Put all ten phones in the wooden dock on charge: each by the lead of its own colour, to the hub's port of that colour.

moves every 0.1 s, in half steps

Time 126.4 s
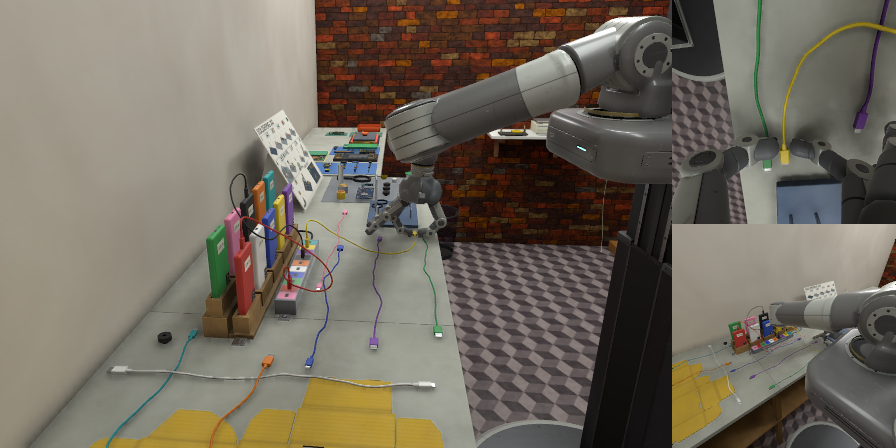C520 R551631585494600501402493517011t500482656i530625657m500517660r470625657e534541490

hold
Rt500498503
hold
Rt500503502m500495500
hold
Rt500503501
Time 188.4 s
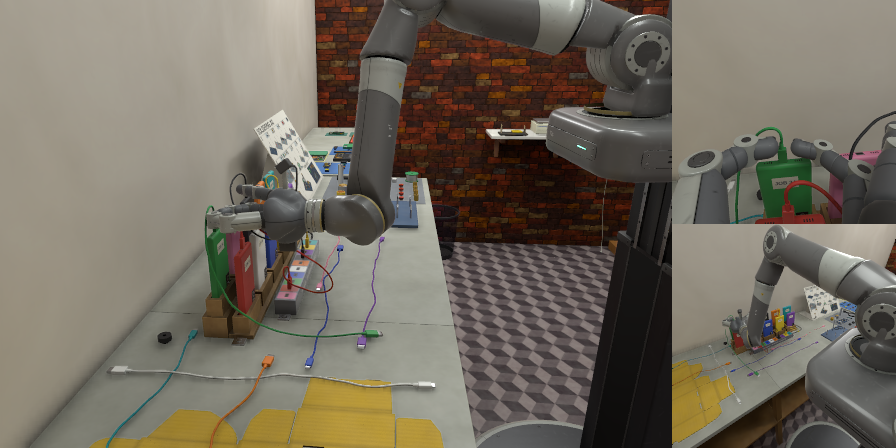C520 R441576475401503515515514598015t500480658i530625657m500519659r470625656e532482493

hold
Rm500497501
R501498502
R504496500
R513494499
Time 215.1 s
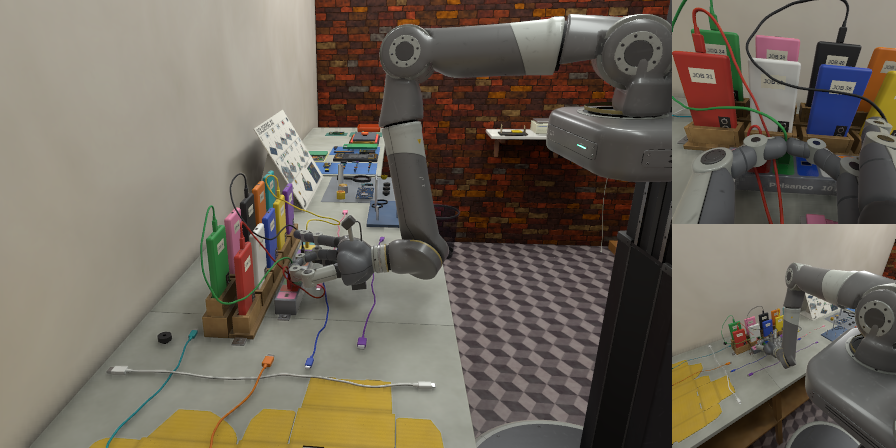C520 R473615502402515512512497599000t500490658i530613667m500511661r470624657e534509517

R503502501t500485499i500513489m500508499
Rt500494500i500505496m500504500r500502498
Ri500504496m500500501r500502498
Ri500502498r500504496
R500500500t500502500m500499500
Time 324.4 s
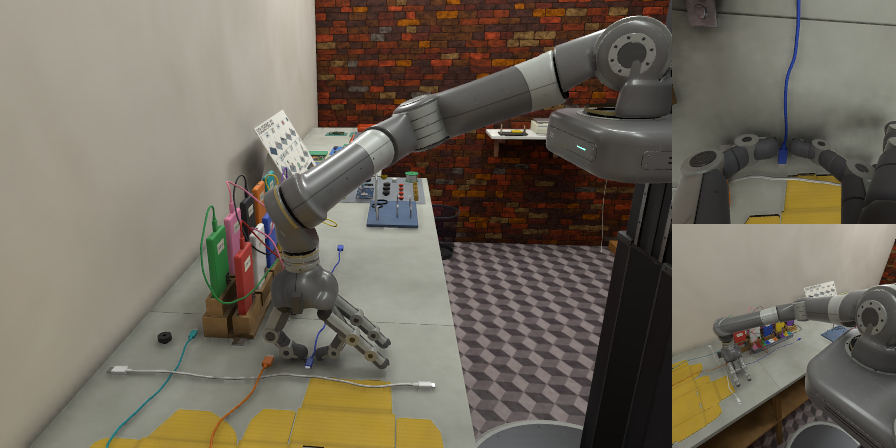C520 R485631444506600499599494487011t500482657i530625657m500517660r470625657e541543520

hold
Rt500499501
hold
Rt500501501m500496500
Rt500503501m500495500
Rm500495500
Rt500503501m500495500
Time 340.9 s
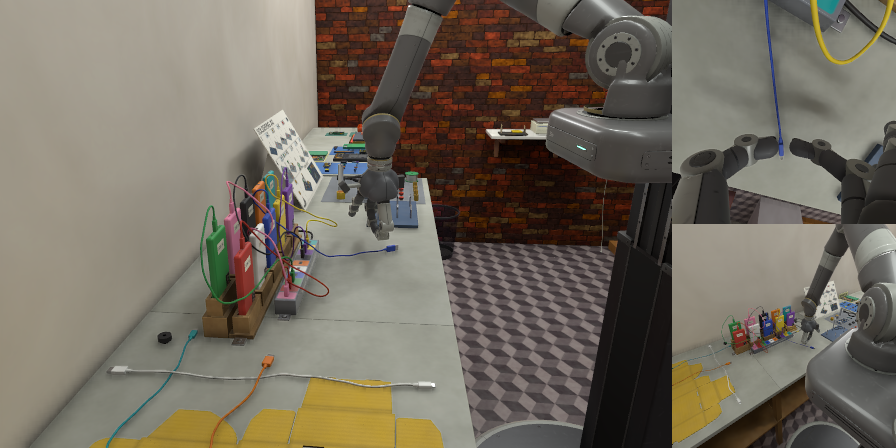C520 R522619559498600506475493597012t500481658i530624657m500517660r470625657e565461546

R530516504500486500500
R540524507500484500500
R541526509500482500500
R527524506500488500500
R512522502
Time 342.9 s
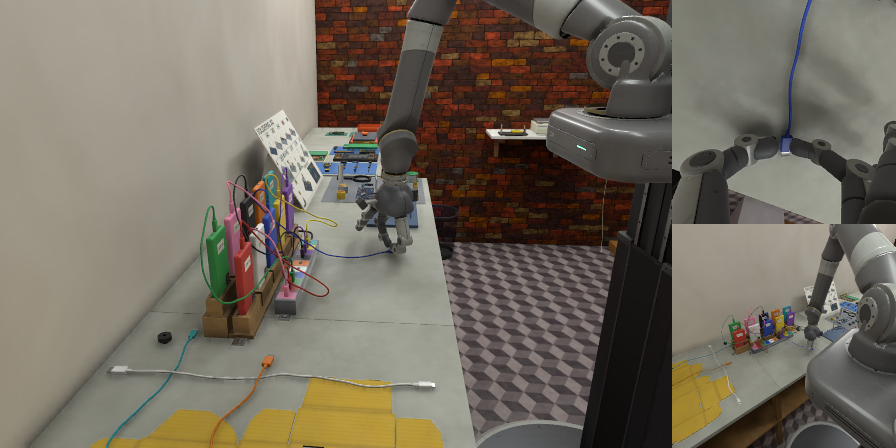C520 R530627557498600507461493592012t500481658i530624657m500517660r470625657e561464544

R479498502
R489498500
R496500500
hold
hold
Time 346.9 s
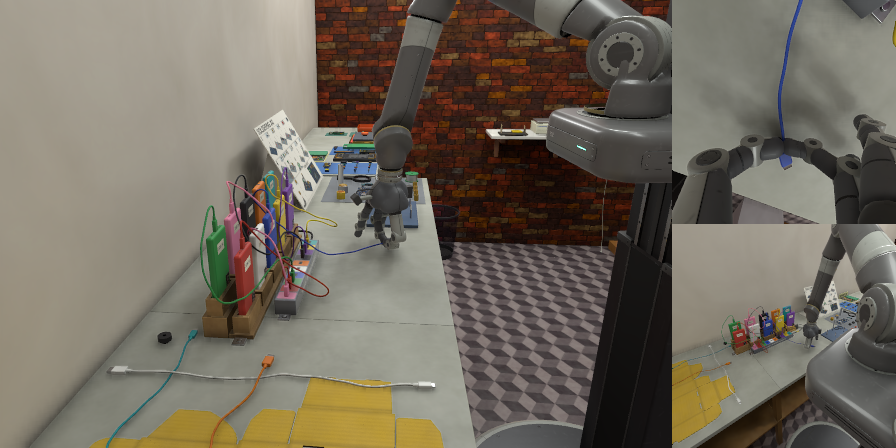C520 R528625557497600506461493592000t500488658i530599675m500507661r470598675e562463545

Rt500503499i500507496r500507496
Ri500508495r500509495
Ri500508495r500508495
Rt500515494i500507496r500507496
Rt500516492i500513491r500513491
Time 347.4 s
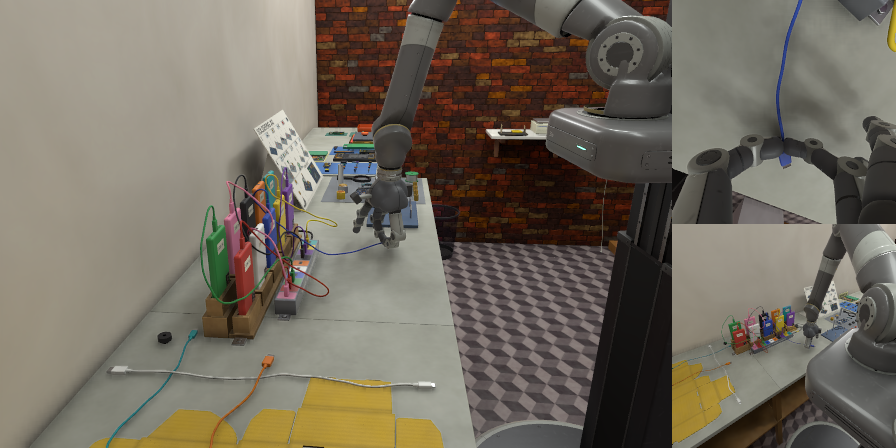C520 R527624558497600506461493592000t500488658i530608669m500508661r470608669e563463545

Ri500512491m500493496r500512491
Rt500511492i500512491m500490495r500512491
Rt500510493i500509492r500510492
Rt500509493i500507494
hold
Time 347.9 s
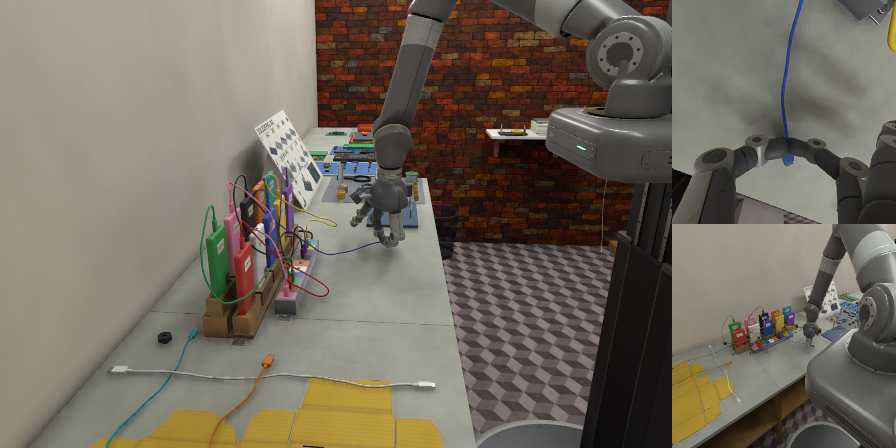C520 R527624558497600506461493592000t500493658i530623659m500512662r470625656e563463545

Ri500505496r500501499
hold
hold
R499492498
R496486495497502503500
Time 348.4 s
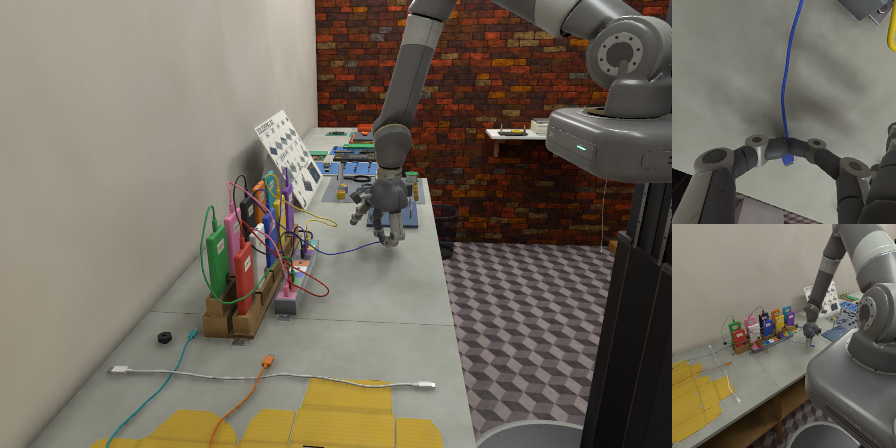C520 R527624557497600506461493592000t500493658i530627654m500512662r470625657e563462545

R487480486491508515500
R479474476487512525500
R467474464483518536500
R457478451479524546500
R452480449478528551500
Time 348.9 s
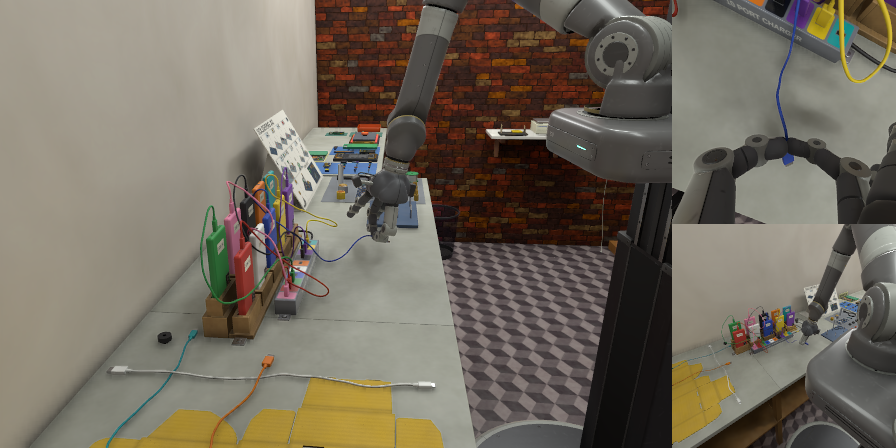C520 R519618549470595496476497597000t500493658i530627654m500512662r470625657e571458549

R451480447478528551500
R453482446482530549500
R453484446488532549500
R449486443492534547500
R449486442493534544500
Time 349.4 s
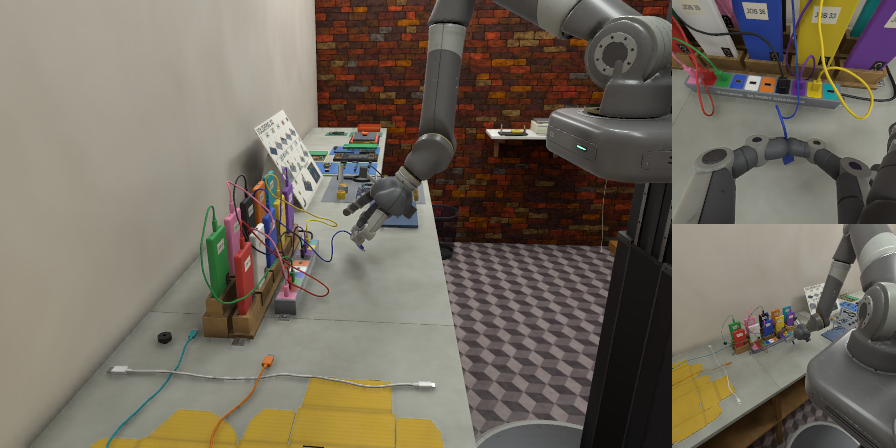C520 R505612534431572499504506600000t500493658i530627654m500512662r470625657e569466553

R449484443496536541500
R449484443498538540500
R450486439501538537500
R448488440502538534500e461634501
R447488442503538533500e450634476
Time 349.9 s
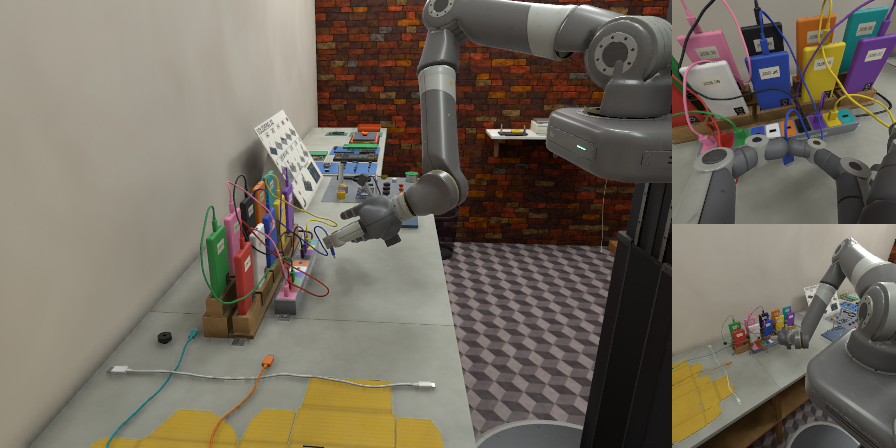C520 R490607520414545525534514593000t500493658i530627654m500512662r470625657e560494557

R444492446504534529500
R443500453504528524500e464614463
R450508474503520516500
R456512489502510510500
R466510497
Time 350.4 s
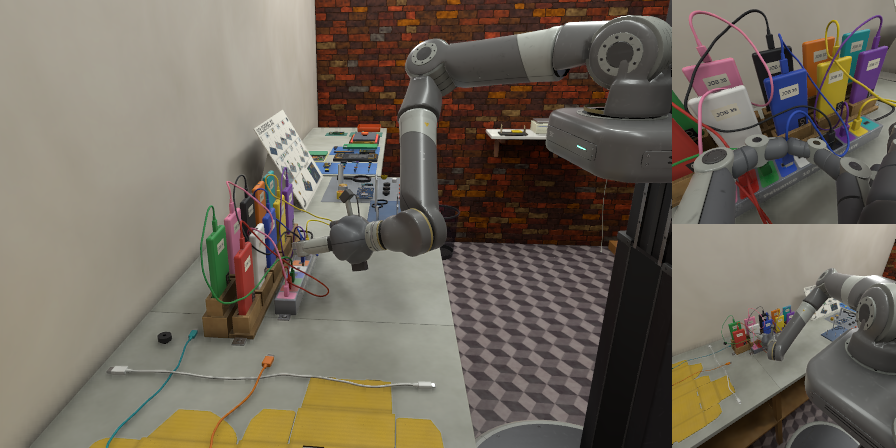C520 R476607511416528545551519584000t500493658i530627654m500512662r470625657e551518548

R480508500
R491504499
hold
hold
hold
R501504502
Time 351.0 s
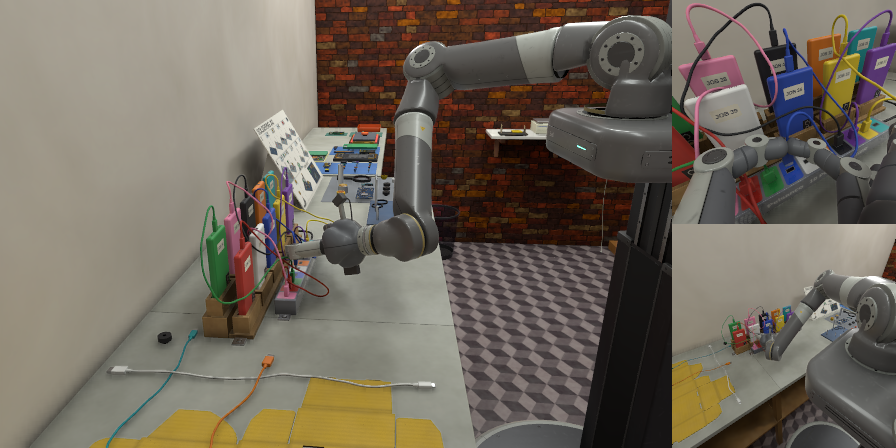C520 R473608511415528545551520584000t500493658i530627654m500512662r470625657e550519547

R501508502502498499500
R500512500
R500512500502498499500
R501512502502498499500
R501512502502498499500
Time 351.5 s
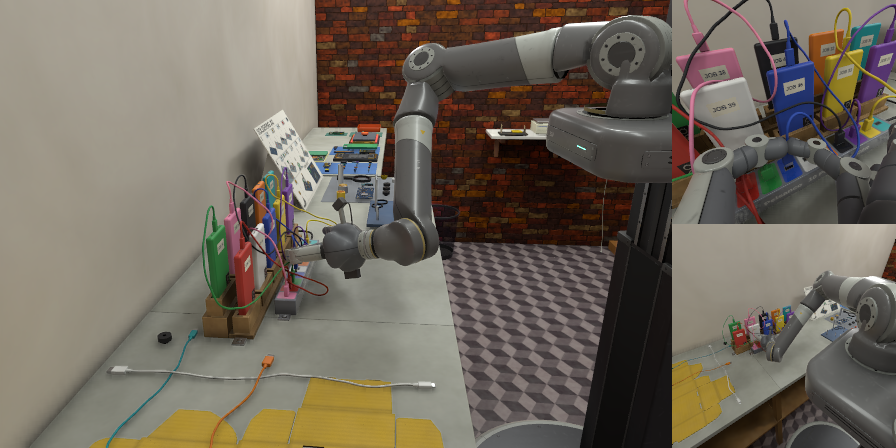C520 R473610511415527544550518585000t500493658i530627654m500512662r470625657e550520546

R498512501
R498512501502500499500
R499514503
R501514502502498499500
R503514503502488499500
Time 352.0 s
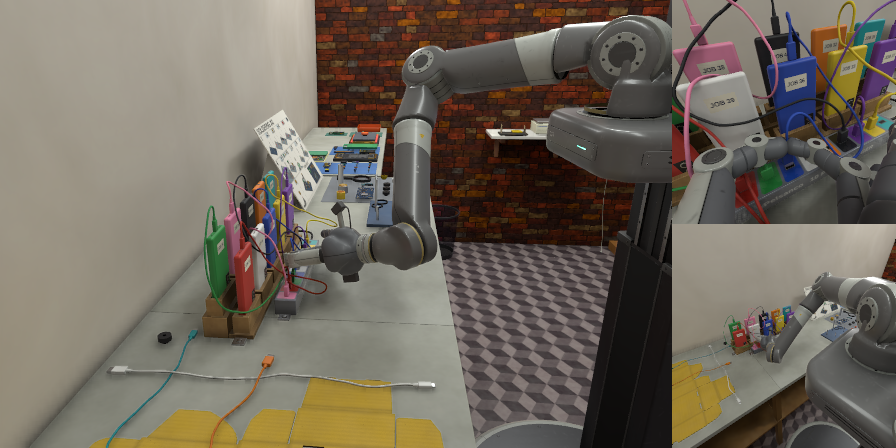C520 R472612511414527544549518585000t500492658i530627654m500512662r470625657e549521545

R505512502502476499500
R508510503501468497500
R509512505501466497500
R509514505501468497500
R509516505501472497500
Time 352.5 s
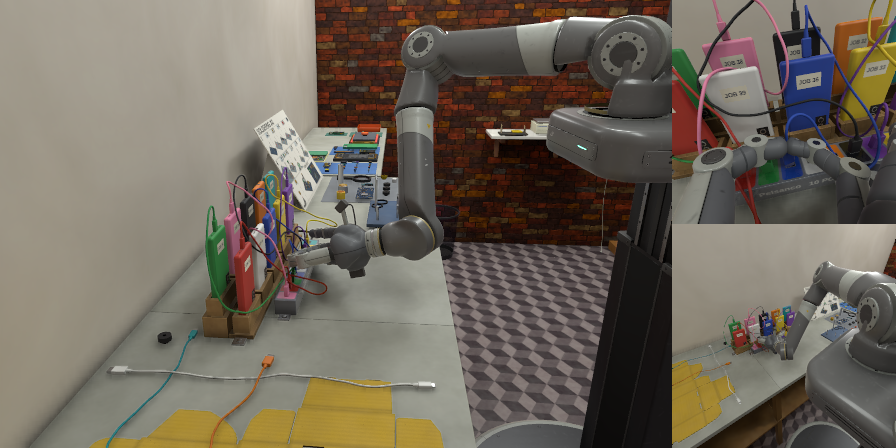C520 R473613510406526519525518595000t500492658i530627654m500511661r470625657e548510545

R506518504501482497500i500499501r500504496
R500522504r500504496
R495526504r500504496
R498502501500500500500r500504495
R499494503500500500500r500503497
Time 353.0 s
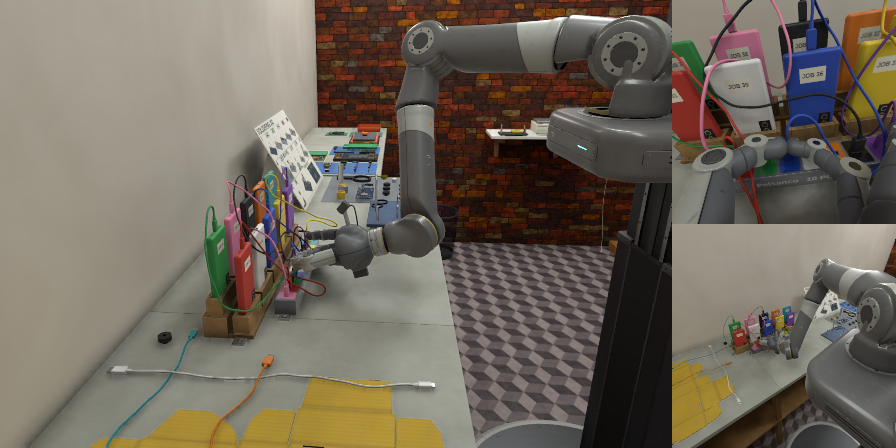C520 R474614510405528514519518596000t500492658i530627655m500511662r470630652e549508546

Rr500501499
hold
hold
hold
Rt500506495i500498502m500493497r500494506
R499500503503498501500t500487501m500506498
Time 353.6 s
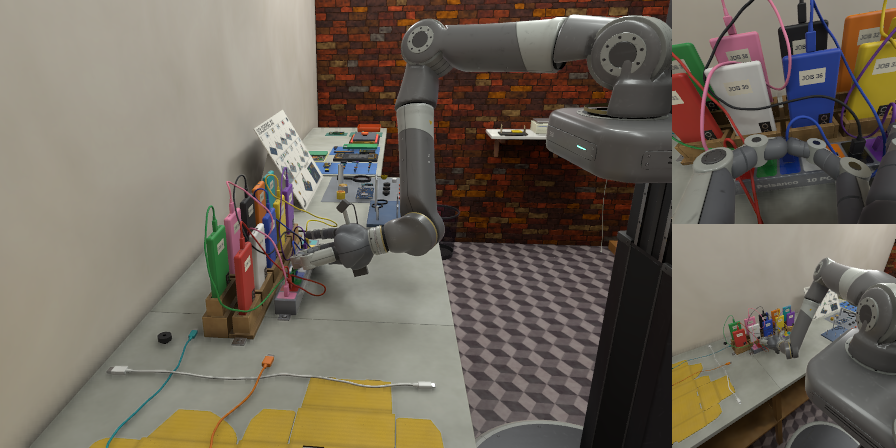C520 R473614510405528513519518597000t500492658i530626655m500511662r470630651e549507546

Rt500485501m500507498
Rt500485500m500508498r500494505
Rt500489500m500504500r500494505
Rt500492499m500500501
hold
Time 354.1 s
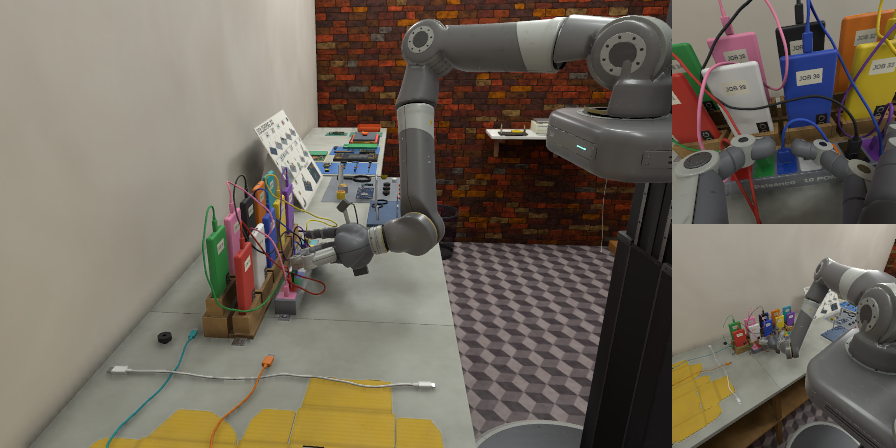C520 R474614511405528514519518596018t500477657i530625657m500518660r470627654e549507546

R498498496t500497500m500499500
Rt500500501r500495505
R504496494t500501501
R513494494t500502501r500494505
R525490492502496499500t500503501r500493506
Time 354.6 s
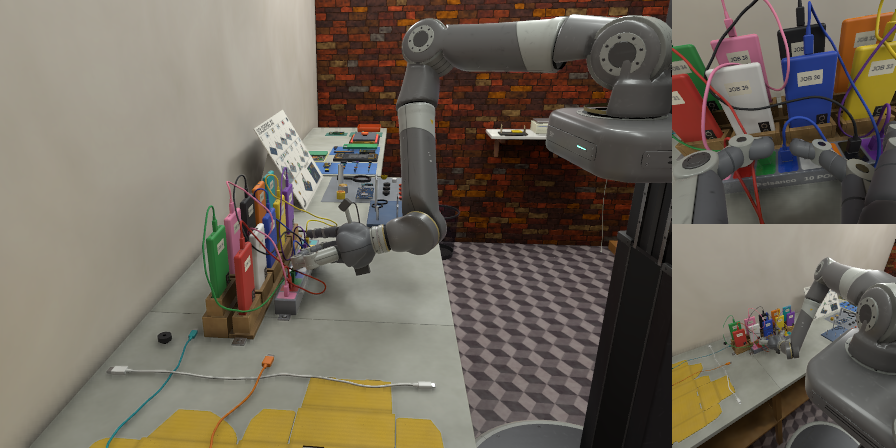C520 R475613510405527513518518597017t500476657i530625657m500517660r470625657e549507547

R540486491502496499500t500504501r500496503
R549484481508490499500t500504500r500502499
R552486469515482495500r500504497
R544490455523472492500e478458468
R534496442531464491500
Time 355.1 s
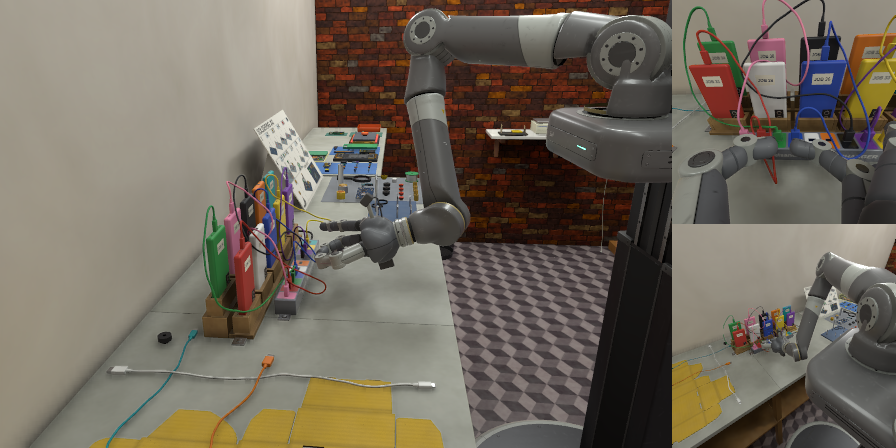C520 R487610503405530503505506600013t500480658i530625657m500517660r470624658e549501545

R526500434537458490500r500501499
R525502431540456491500
R522502430541456493500
R520504426541456493500e464454407
R517504423540456496500e467456399
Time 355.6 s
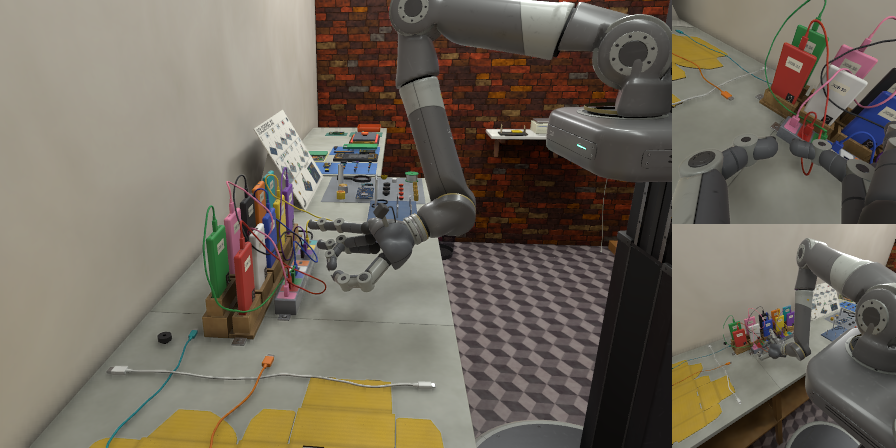C520 R494610483411540478464470588013t500481658i530625657m500517660r470623659e538488524

R514502422540458498500e474458394
R506502419540458496500e482454383
R498504416539460494500e491448373
R485506415536464489500e504438368
R471506419537470480500e522426364
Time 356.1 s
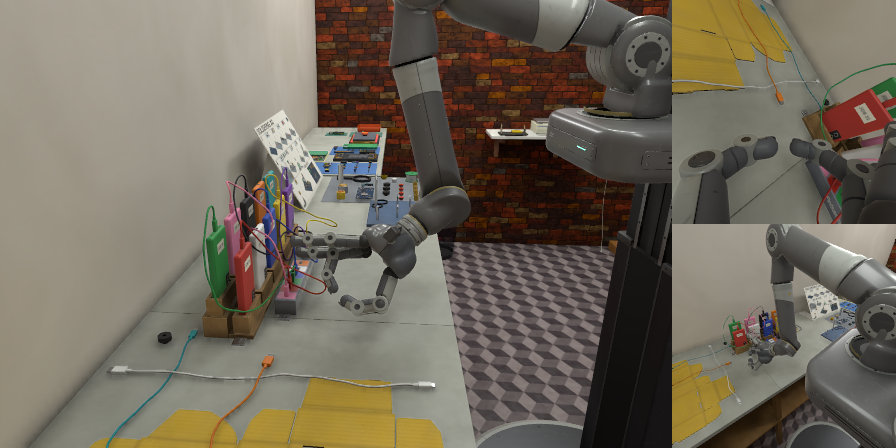C520 R495612460426556463434446552013t500481658i530625657m500517660r470623659e534476492

R464504431532478473500e534426368
R460500448527486471500e538438392
R458500459526490469500
R458502468524494470500
R459502476522496471500
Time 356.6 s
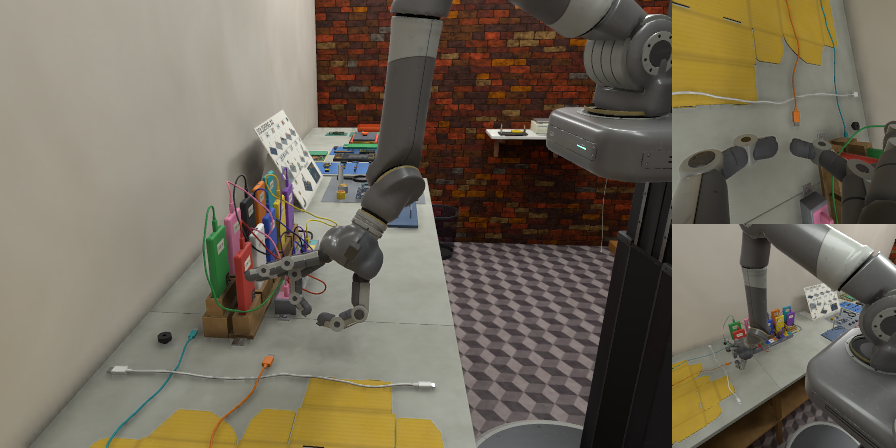C520 R484613446449581471415456527013t500481658i530625657m500517660r470623659e543462467

R461502480520498472500
R461502484521500473500
R462504488521498473500
R463504490519498474500
R461504491519498474500e475544524
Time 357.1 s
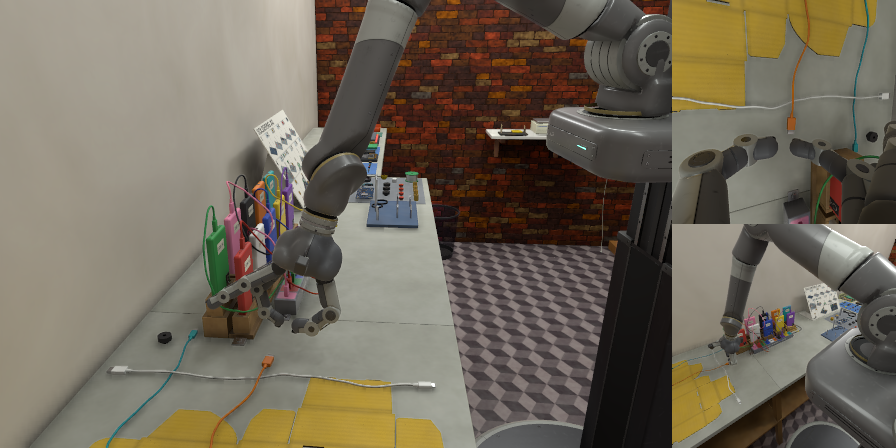C520 R474615441472595487405474518013t500481658i530625657m500517660r470623659e539465475

R462508488519498474500e478554494
R466512486519498474500e477564477
R472516490516498478500e480564474
R482516495510498487500r500503497
R492514497504498494500
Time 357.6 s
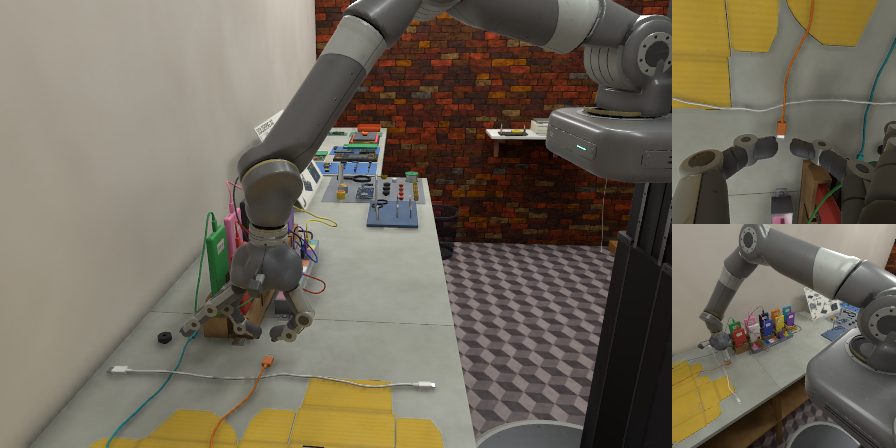C520 R466618439492600501401492514013t500481658i530625657m500517660r470622659e534480471

Rr500504496
Rr500505495
R498502496500496500500r500506494
Rr500507493
R498504496r500507492
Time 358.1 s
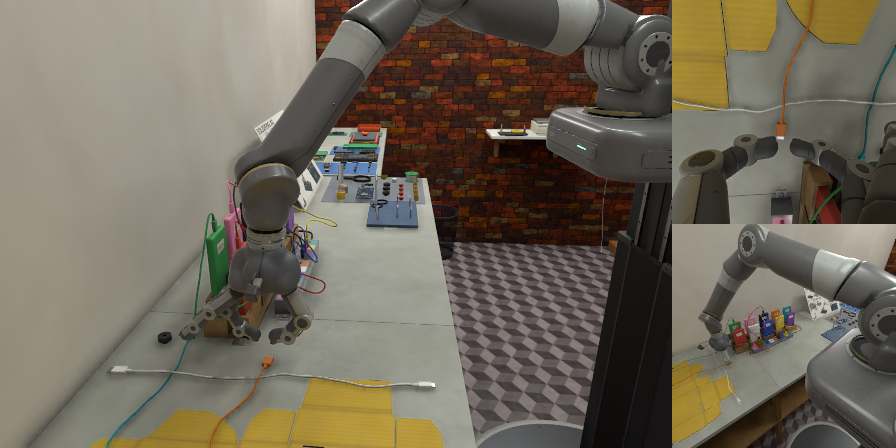C520 R465619439492600502401492515013t500481658i530625657m500517660r470623659e534481470

R499514492499494498500r500507492
R497526484r500507491
R496540476499492498500r500508490
R495548474r500508490
R495546478498488496500r500508490
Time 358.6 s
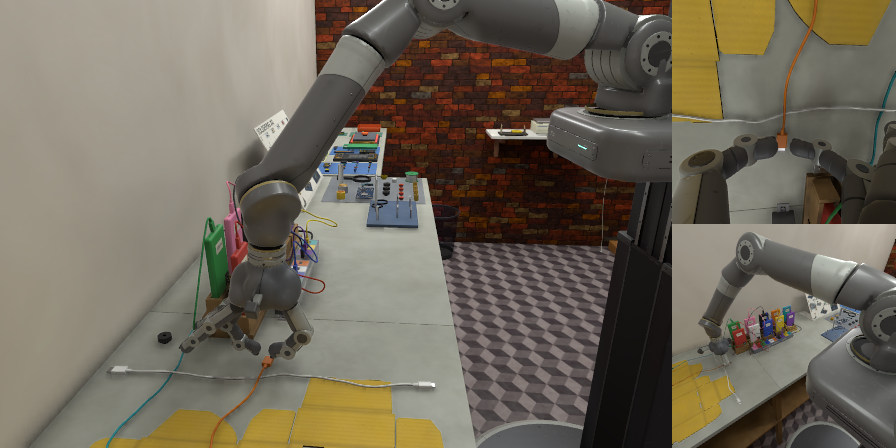C520 R465625437491600503402491517013t500481658i530625657m500517660r470628654e533487467

R497540482r500506492
R498532481r500504494
R498528481r500502496
Rr500501498
Rr500499500
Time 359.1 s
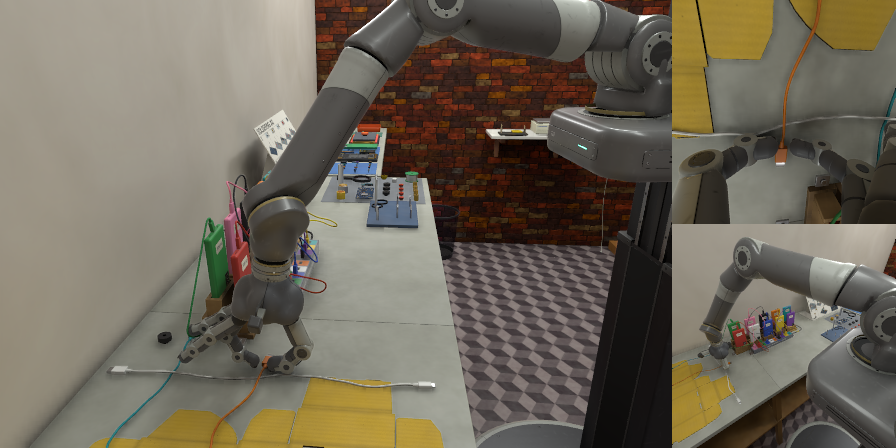C520 R464630435487599502402487516013t500481658i530625657m500517660r470637644e533490465

R504516500r500496503
R505510502497490488500r500495504
Rr500495504
Rr500495504
Rt500502501m500498500r500492508
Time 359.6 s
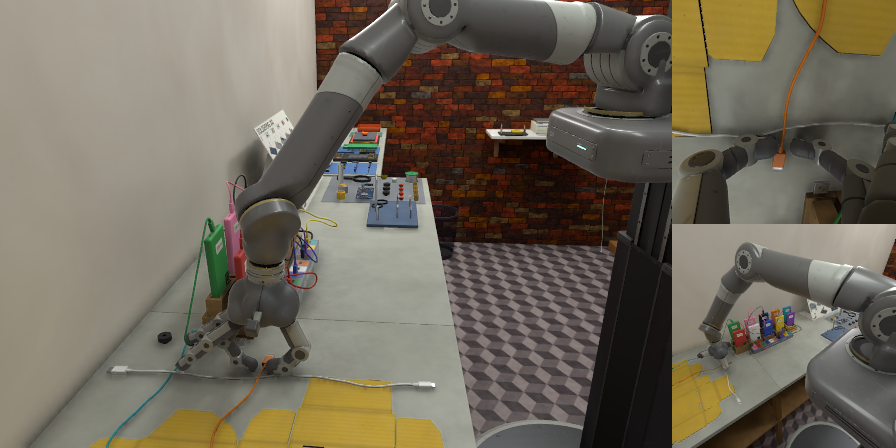C520 R464631435490600501401490512013t500481657i530625657m500517660r470633648e532492466

R506508498t500504500m500495500r500492508
Rr500493507
Rt500504500m500495500
Rt500504500m500495500r500498502
Rm500495500
